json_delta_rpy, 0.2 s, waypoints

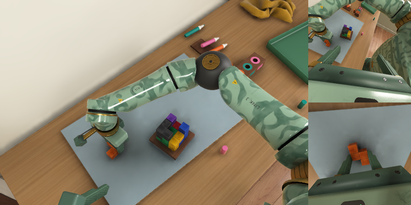R 568 -145 43, 0 1 -100, 99 -15 -1, 48. L 357 20 347, -12 -73 -67, -99 7 11, 110. Base. Camera 266 57 848, 30 -42 -86, -83 -55 -2

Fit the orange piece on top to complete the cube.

{"right": {"position": {"x": 0.5, "y": 0.0, "z": 10.4}, "grip": 0.42}, "left": {"position": {"x": -0.1, "y": -0.2, "z": 0.0}}, "base": {"forward": -0.1, "left": 0.0, "turn_left": 0.0}}
